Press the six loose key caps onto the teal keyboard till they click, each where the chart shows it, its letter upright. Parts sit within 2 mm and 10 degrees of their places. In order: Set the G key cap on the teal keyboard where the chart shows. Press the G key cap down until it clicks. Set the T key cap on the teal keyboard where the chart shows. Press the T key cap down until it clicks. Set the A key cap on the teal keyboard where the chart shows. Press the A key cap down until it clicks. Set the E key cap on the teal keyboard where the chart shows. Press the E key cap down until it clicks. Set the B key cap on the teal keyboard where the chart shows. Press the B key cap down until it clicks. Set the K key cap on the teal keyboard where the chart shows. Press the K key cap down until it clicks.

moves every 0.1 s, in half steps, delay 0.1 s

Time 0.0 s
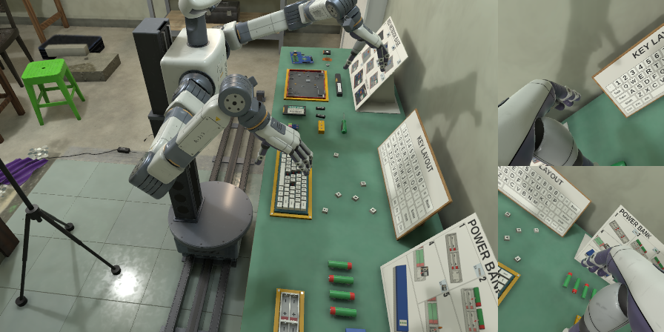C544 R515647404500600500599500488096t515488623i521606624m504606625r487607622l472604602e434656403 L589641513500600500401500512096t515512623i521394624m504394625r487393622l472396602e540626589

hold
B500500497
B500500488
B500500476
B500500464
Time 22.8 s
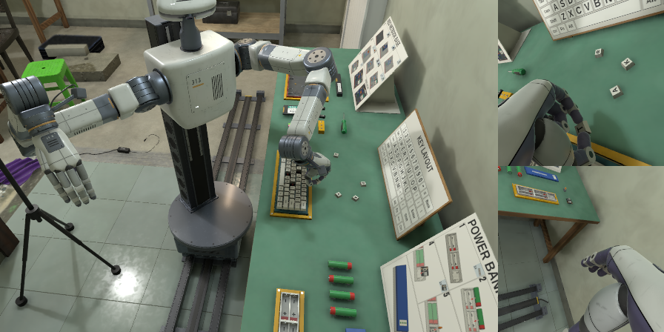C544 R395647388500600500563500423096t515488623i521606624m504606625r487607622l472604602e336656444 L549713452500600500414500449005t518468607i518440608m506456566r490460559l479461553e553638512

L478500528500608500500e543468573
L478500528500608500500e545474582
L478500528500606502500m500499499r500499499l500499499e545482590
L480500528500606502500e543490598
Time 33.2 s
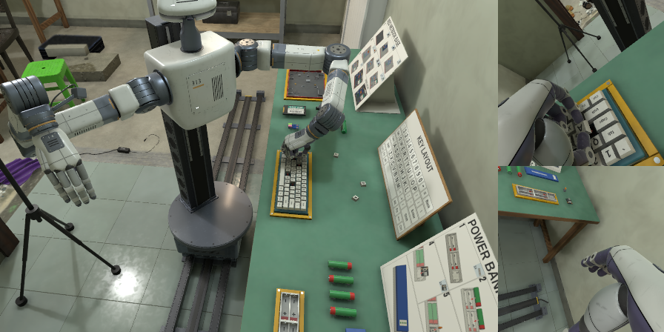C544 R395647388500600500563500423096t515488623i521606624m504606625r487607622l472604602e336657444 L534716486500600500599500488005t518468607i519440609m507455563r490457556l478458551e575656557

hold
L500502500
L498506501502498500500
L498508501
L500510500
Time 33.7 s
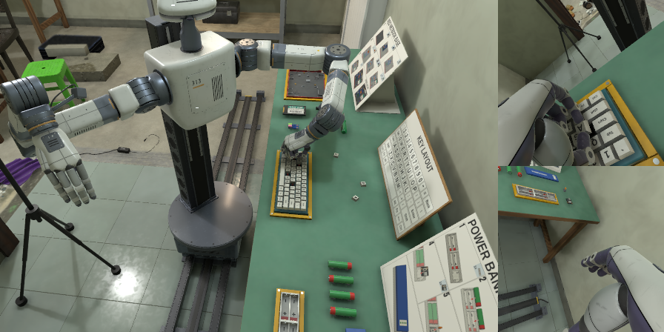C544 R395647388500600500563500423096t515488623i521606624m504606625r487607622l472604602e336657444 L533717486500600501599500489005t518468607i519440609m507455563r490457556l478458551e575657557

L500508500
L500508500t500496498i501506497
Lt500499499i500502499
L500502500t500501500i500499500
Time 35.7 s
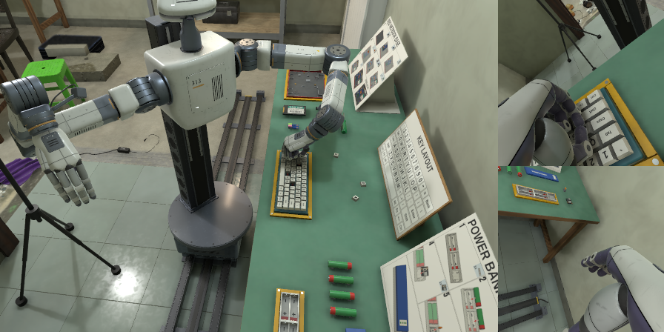C544 R395647388500600500563500423096t515488623i521606624m504606625r487607622l472604602e336657444 L533717486500600500599500489000t518462605i519447607m506457573r490460565l479461558e575657557

Lt500496500
L500504500t500495500
L500508500t500497498i500503498
L500510500t501495496i501507496m501500497r500500497l501500497
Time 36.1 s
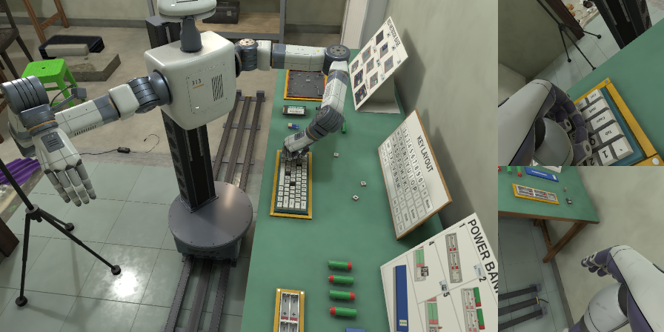C544 R395647388500600500563500423096t515488623i521606624m504606625r487607622l472604602e336657444 L533718486500600500599500489000t518460607i519448608m506457574r490460566l478461560e575657557

L500512500t501495496
L502514500t502487492i503512492m500500497r500500497
L502514500t503480487i504517487m500500497r500500497l501500497
Lm500500497
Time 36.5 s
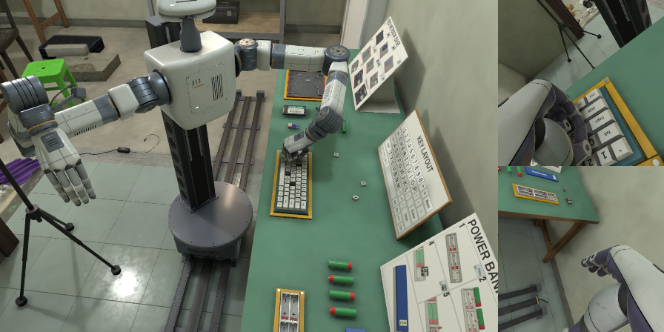C544 R395647388500600500563500423096t515488623i521606624m504606625r487607622l472604602e336657444 L533719486500600500599500489000t518460605i519450606m507457571r490460563l479461557e575658557

Lm500500497r500500497
Lm500500497r500500497l500500498
Lm500500497l500500498
L502510500t503481488i504517488
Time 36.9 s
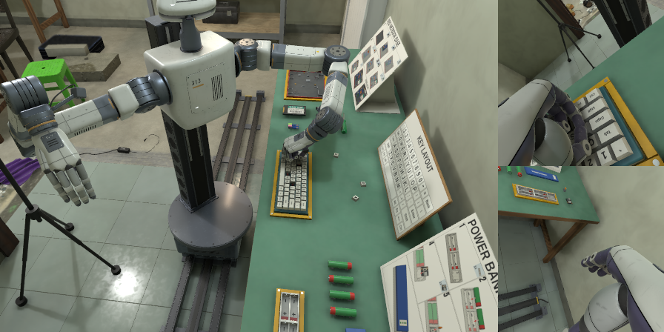C544 R395647388500600500563500423096t515488623i521606624m504606625r487607622l472604602e336657444 L533719486500600500599500489000t518459605i520449606m507457568r490460560l479461554e575658557

L502494500t502488493i502510493m500500501r500500501l500500501
L502476500500498500500t500503499i499495499m500500505r500500502l500500503
L514466502500488500500t500513501i498484501m500500504r500499505l500501504e503478519
L530468506500472500500i498484501l500499504
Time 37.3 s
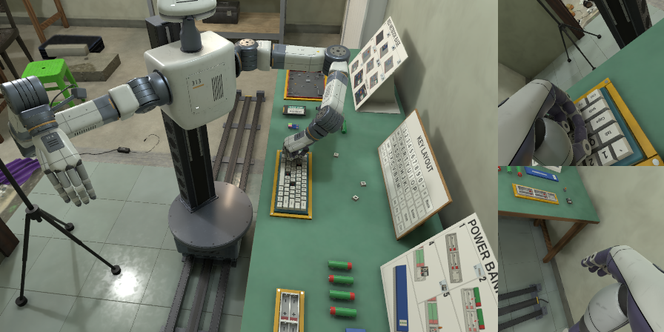C544 R396647388500600500563500423096t515488623i521606624m504606625r487607622l472604602e336657444 L533717486500600500599500490000t518459605i520449606m507457568r490460560l479461554e575658557

L555482512500452500500t499512503i498488502m500500502r500500504l500499503
L576496517500434500500t499505500m499500504r500500502l500499503
L590500521500422500500t500502500r500500502
L595502522500416500500e492496597
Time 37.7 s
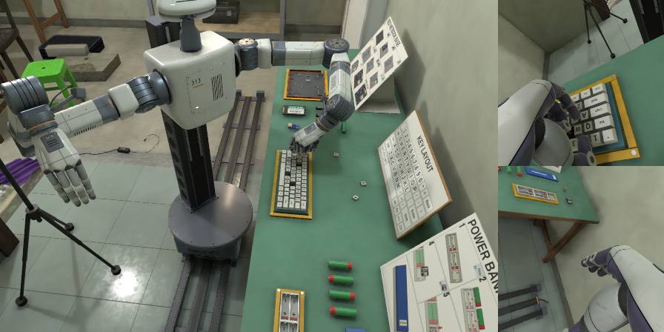C544 R395647388500600500563500423096t515488623i521606624m504606625r487607622l472604602e336657444 L544713488500600500598500522013t517473607i517433608m507457572r490460565l478461559e576655570

L596506520500416500500e489490590
L592512520500418500500
L584526518500426500500
L572536516499436498500
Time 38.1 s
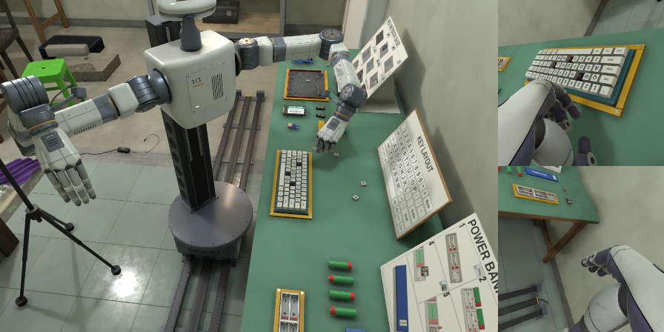C544 R395647388500600500563500423096t515488623i521606624m504606625r487607622l472604602e336656444 L564714493499600500567500574014t517473607i517433608m506457574r490460566l478461560e573654588

L553540511499454498500
L533534508500472498500
L514520503500488500500
hold
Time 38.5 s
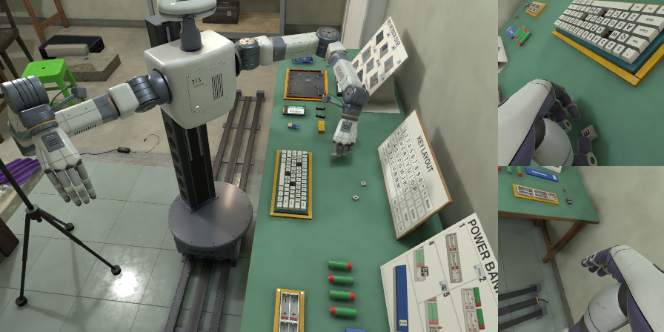C544 R395647388500600500563500423096t515488623i521606624m504606625r487607622l472604602e336656444 L575721496500600500538500593014t517473607i517433608m506457574r490460566l478461560e571656595

hold
L500500500500500498500
hold
hold
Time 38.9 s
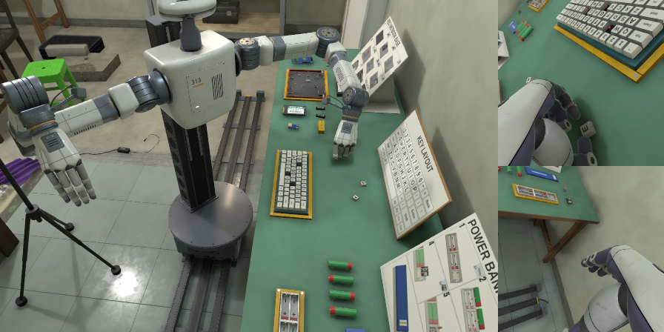C544 R395647388500600500563500423096t515488623i521606624m504606625r487607622l472604602e336656444 L576722496500600500536500593014t517473607i517433608m506457574r490460566l478461560e571656595

L498506500
L496512499
L498514500
L500510500500498500500t500495500i500505500
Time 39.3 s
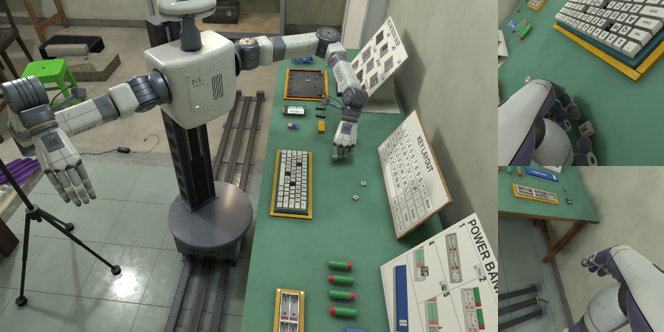C544 R395647388500600500563500423096t515488623i521606624m504606625r487607622l472604602e336656444 L576723496500600500536500593014t517473607i517433608m506457574r490460566l478461560e571656595

L500506500
L498504501i501505500
Lt500498500i501505500
L500500500i501505500
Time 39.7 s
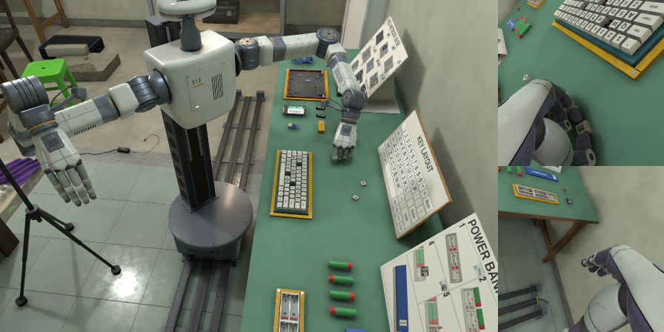C544 R395647388500600500563500423096t515488623i521606624m504606625r487607622l472604602e336656444 L576725496500600500535500594007t517469607i518437608m506457574r490460566l478461560e571657595

Lt500499500i500505500
Li500501500
Lt500499498i500502498r500500499l501500499
Lt501496497i501504497m500500498r500500497l501500497
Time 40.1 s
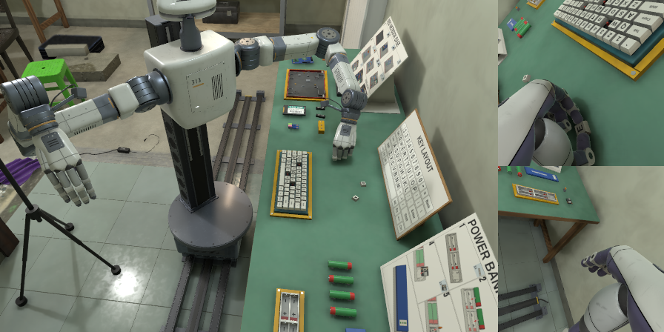C544 R395647388500600500563500423096t515488623i521606624m504606625r487607622l472604602e336656444 L576725496500600500535500594005t517469607i518440609m506457574r490460566l478461560e571657595

L500498500t501495497i501506496m501500497
L500482500i501506497r500500497
L498462500t500494498i501508497m500500497r500500497l500500498
L484452492500498500500t500494497m500500497l501500498
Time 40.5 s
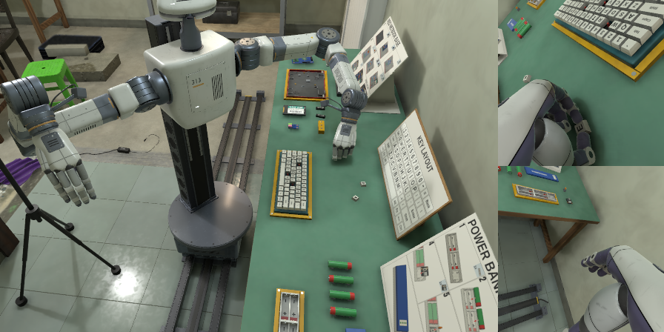C544 R395647388500600500563500423096t515488623i521606624m504606625r487607622l472604602e336656444 L576724496500600500535500594005t518468606i518440608m507457571r490460563l479460557e571656595

L465452483500494500500m500500497r500500497l501500498
L438464470500488500500m500500497r500500497l500499498e505484487
L413476459500484500500e506482475
L396488453500482500500m500500497r500499497l500500498e511484455
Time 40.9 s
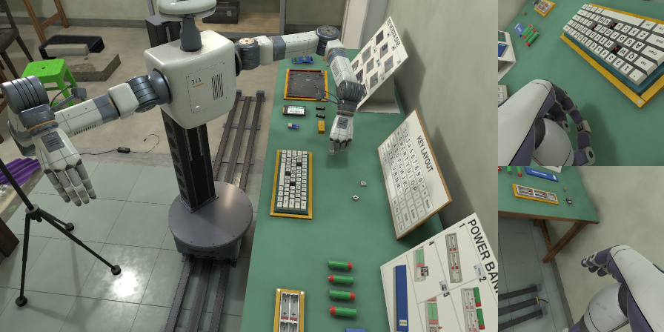C544 R395647388500600500563500423096t515488623i521606624m504606625r487607622l472604602e336656444 L569714492500600500530500595004t518468607i518440609m507457568r490460560l479460555e571654595

L395496450500480500500m500500497l500499498
L402498454500480502500
L415500460500484502500
L439512472500488502500m500499499r499499499l500499499
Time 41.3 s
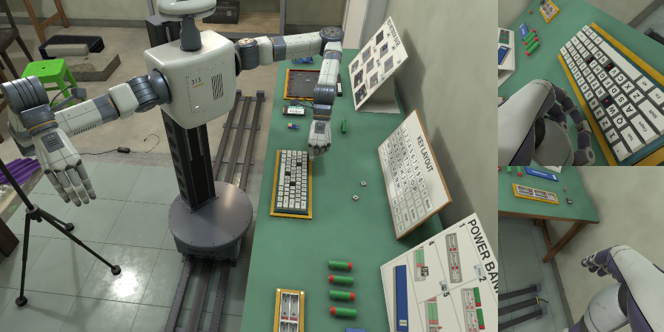C544 R395647388500600500563500423096t515488623i521606624m504606625r487607622l472604602e336656444 L548713482500600500517500598004t518468607i518440609m506457564r490459557l479459552e574651584

L461520482
L481518493500496500500
hold
hold
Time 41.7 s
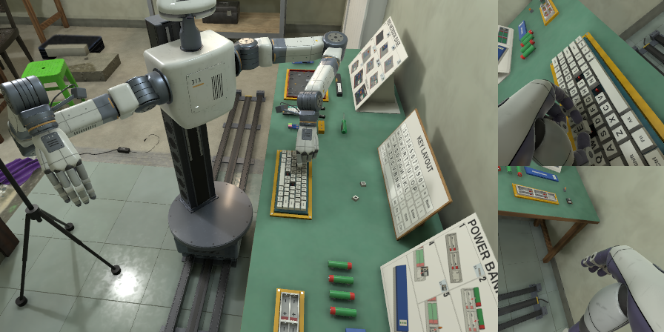C544 R395647388500600500563500423096t515488623i521606624m504606625r487607622l472604602e336656444 L538716478500600500512500599005t518468607i518440609m506456563r490458556l478458551e575653576

hold
L500504500500504500500
L502506499500508500500
L502508499
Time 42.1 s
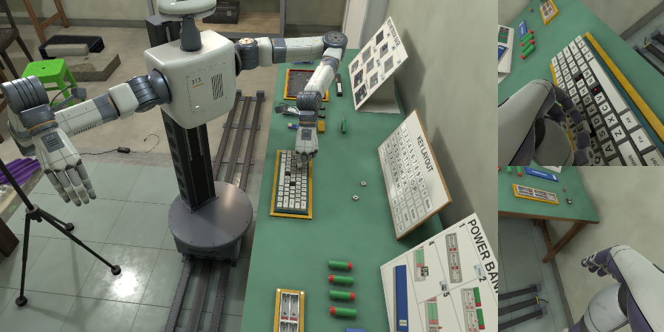C544 R395647388500600500563500423096t515488623i521606624m504606625r487607622l472604602e336656444 L538716478500600500512500599005t518468607i518440609m506456563r490458556l478458551e575653576

L500508500
L498508501
L500508500t499496498i501506497m500499500r500499500
Lt500498499i501502499m500499500
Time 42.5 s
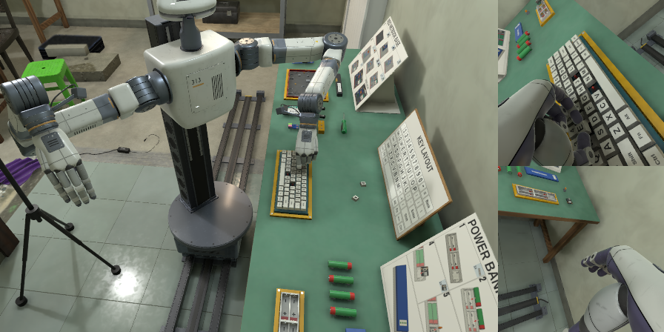C544 R395647388500600500563500423096t515488623i521606624m504606625r487607622l472604602e336656444 L538718478500600500515500599005t518468607i518440609m506456563r490458556l478458551e575654576

L500502500t500501500i500499500m500501500r500501500
Lt500503501i499497500m500501500r500501500
L500502500i499497500
Lt500502500
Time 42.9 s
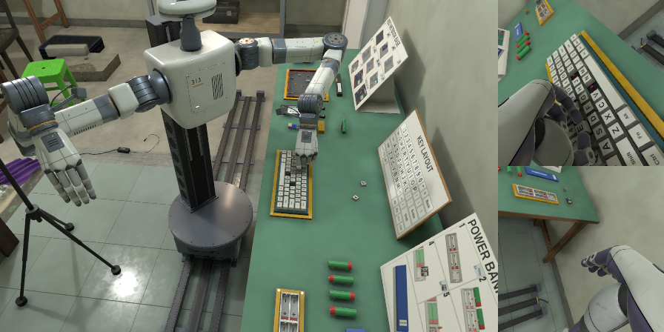C544 R395647388500600500563500423096t515488623i521606624m504606625r487607622l472604602e336656444 L538718478500600500515500599006t518469607i518440608m506456563r490459556l478458551e575654576

Lt500500499
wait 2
L500498500t500498499i501502499m500500511r500501510l501503508
L500496500t500492497i501507497m500500509r500501508l501503506
L500496498t501486494i503513493m500500504r500500504l501501503
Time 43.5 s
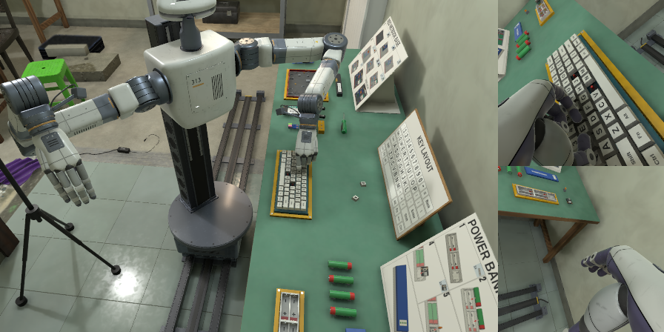C544 R395647388500600500563500423096t515488623i521606624m504606625r487607622l472604602e336656444 L538718478500600500515500599006t518469606i518439608m507457568r490460561l479460555e575654576

Lt502481490i503517489m500500497r500500497l500500498
Lt500501503i500501503m500500503r500500502l500500502
Lt499504504i499500505r500500504
Lt499503503
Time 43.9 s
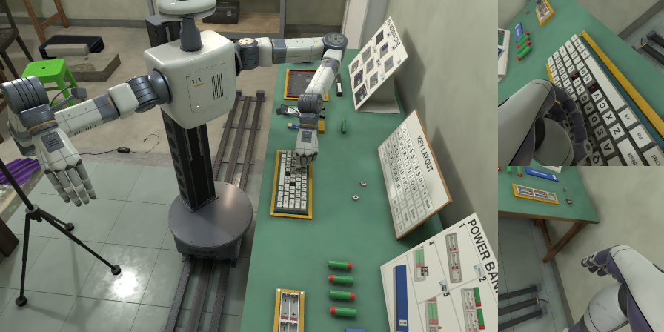C544 R395647388500600500563500423096t515488623i521606624m504606625r487607622l472604602e336656444 L538718477500600500515500599000t518460604i520448605m507457571r490460563l479461557e575654576

Lt500499501i500502501
Lt500495500i500502500l500500501
hold
L500502500
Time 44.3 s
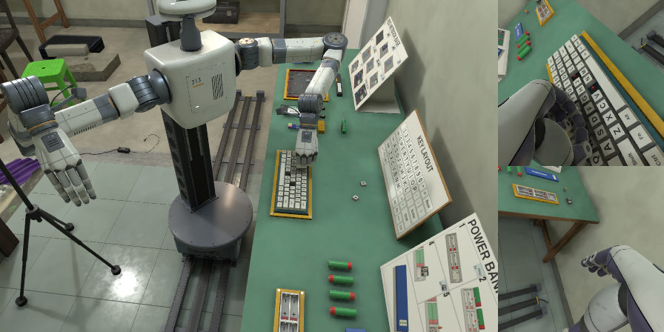C544 R395647388500600500563500423096t515488623i521606624m504606625r487607622l472604602e336656444 L538718477500600500515500599000t518461607i519448608m507456574r490460566l479461560e575654576

L500506500t500497498i500504497m500500497r500500497l501500497e502498500
L500512500t500498498i500504498e502500499
L501514502m500500497r500500497e500502498
L501514502t502491495i502509495m500500497r500500497l500499498e500502500
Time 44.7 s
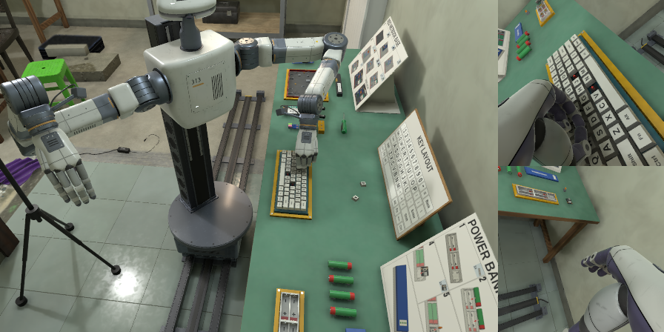C544 R395647388500600500563500423096t515488623i521606624m504606625r487607622l472604602e336656444 L538719477500600500515500599000t517460606i519449607m507456572r490460564l479461557e575653575

L501516502t503484490i504515490m500500497l500500498
Lt503480487i504518487m500500497r500500497l500500498
Lm500500497r500500497l500499498
Lm500500497l501499498
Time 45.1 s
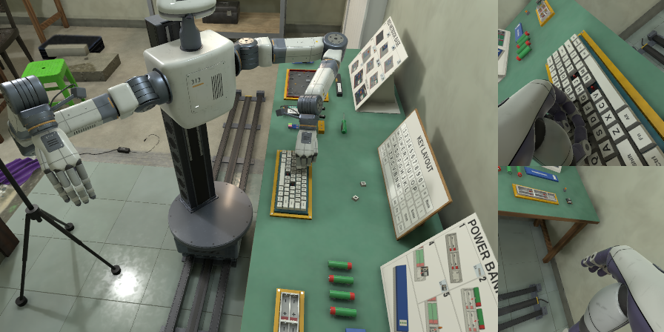C544 R395647388500600500563500423096t515488623i521606624m504606625r487607622l472604602e336656444 L538719477500600499515501599000t517459605i519449607m507456568r490460561l479460555e576653575

Lm500500497r500499497l500499498
L501510502t503481488i504517488
L501494502t502488493i502510493m500500501r500500501l500500501
L502476499t500503499i499495499m500500505r500502503l501501504
